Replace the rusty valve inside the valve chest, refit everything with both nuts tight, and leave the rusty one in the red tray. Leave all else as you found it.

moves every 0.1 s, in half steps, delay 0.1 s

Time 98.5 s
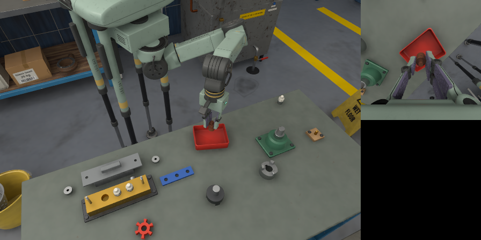C550 R524677389502600498415502553022e551636473

R502518502
hold
hold
hold
R498520498
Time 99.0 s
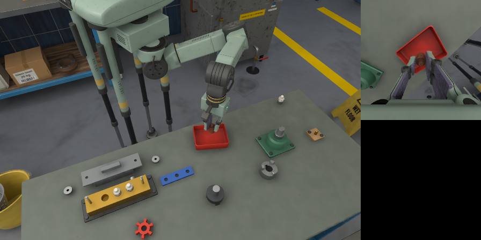C550 R524681389500600500415500552022e552638473

R498540500
R500548500
R502544500
R500534500
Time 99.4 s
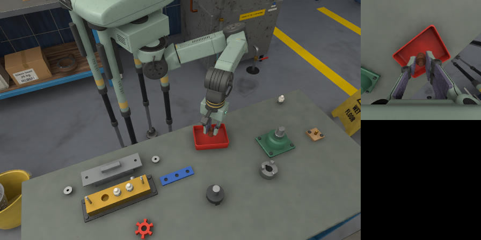C550 R524688389500600500415500552022e553641473

R500522500
R500510500
R500504500500500500514
hold
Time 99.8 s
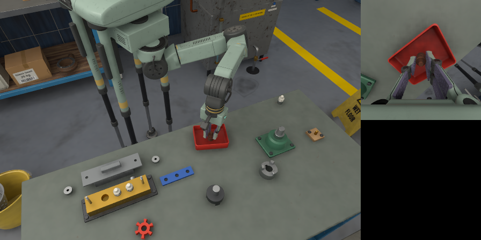C550 R524693389500600500415500552022e553644473

hold
hold
hold
hold
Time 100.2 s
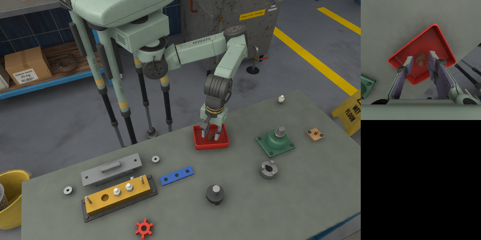C550 R524693389500600500415500552036e553644473

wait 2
R500480500
R500458500498500500520
R500432500496492498500
R506416504494480494500
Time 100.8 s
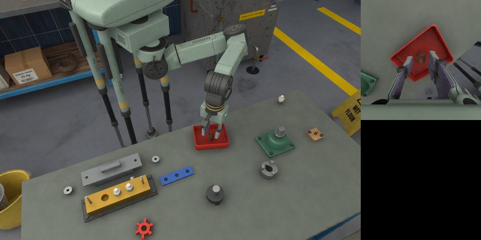C550 R524689389500600500415500552037e553642474

R531416515485472485500
R559432527477466475500
R580454537471466469500
R588474542471468469500
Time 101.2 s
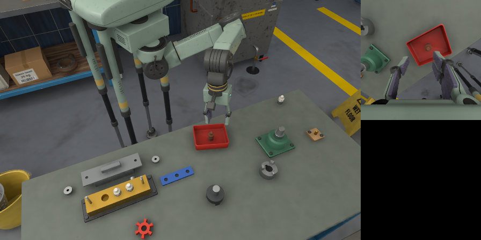C550 R531672392512599490407515533056e549632483

R596484548471470471500
R600486552473470473500
R603488558477468479500e472534583
R599492560483468485500e475534567
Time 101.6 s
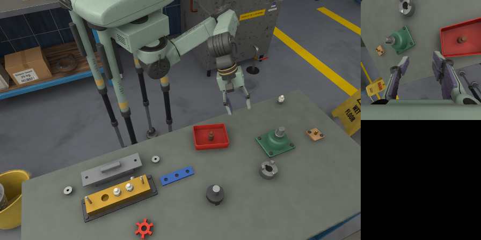C550 R551667402537589474408540505056e542636504

R597498564490468494500
R599502566494468502500
R597506564499468512500
R595510564501468522500
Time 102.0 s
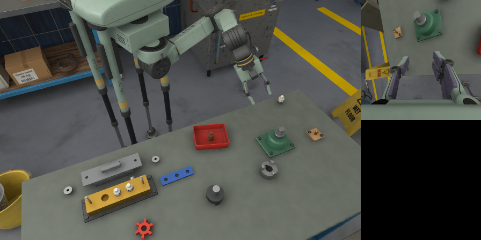C550 R573666416547585476412543480056e538642516

R593512562503470530500
R589516558508470538500
R580522551510470542500
R572532545510470542500
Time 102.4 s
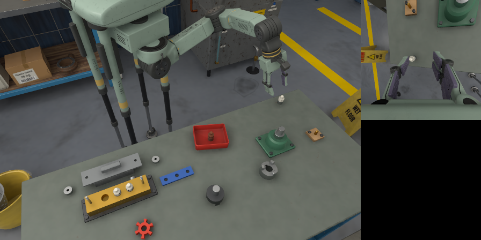C550 R594669430531594488412524460056e539642514

R558544535510470538500e526490447
R537550522509474530500e520490455
R519542511507480520500e513498471
R506530504502488510500e509506486
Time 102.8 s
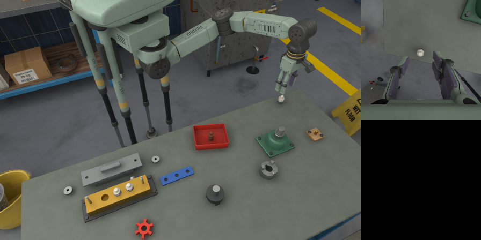C550 R606678438505600498419503442056e545641503

R500516500e504508498
hold
R500500498500500500500
hold
